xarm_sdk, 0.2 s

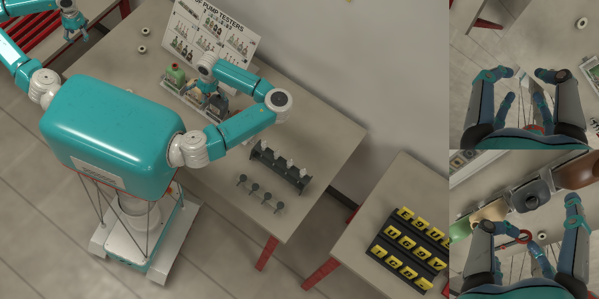R 366 -174 184, 1 2 -100, -100 -9 -1, 21, tips 0 -18 111, 81 0 120, 0 16 111, -82 0 119. L 350 362 279, -1 1 -100, 97 -24 -1, 50, tips 0 31 123, 32 0 123, 0 -32 123, -31 0 123. Base. Camera -539 -561 1796, 40 13 -91, 39 -92 4
right.set_servo_cartesian([366.2, -174.3, 184.3, -179.5, 1.0, -84.9])
right.set_gripper_position(139)
right.move_thumb(0.0, -17.8, 110.6)
right.move_index(80.5, 0.0, 119.5)
right.move_middle(0.0, 16.2, 110.9)
right.move_ring(-82.0, 0.0, 119.4)
left.set_servo_cartesian([349.8, 362.3, 279.1, -179.3, -0.3, 76.1])
left.set_gripper_position(334)
left.move_thumb(0.0, 31.2, 123.0)
left.move_index(31.5, 0.0, 123.1)
left.move_middle(0.0, -31.7, 122.9)
left.move_ring(-31.3, 0.0, 122.9)
base.move(0.0, 0.0, 0.0)

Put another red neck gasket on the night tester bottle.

right.set_servo_cartesian([387.8, -207.4, 189.8, -179.6, 0.8, -84.9])
right.set_gripper_position(41)
right.move_thumb(0.0, -15.1, 108.9)
right.move_index(80.3, 0.0, 119.6)
right.move_middle(0.0, 11.0, 108.2)
right.move_ring(-86.2, 0.0, 116.4)
left.set_servo_cartesian([349.9, 362.4, 279.1, -179.2, -0.3, 76.1])
left.set_gripper_position(335)
left.move_thumb(0.0, 31.1, 122.9)
left.move_index(31.2, 0.0, 123.0)
left.move_middle(0.0, -32.2, 122.9)
left.move_ring(-32.0, 0.0, 122.9)
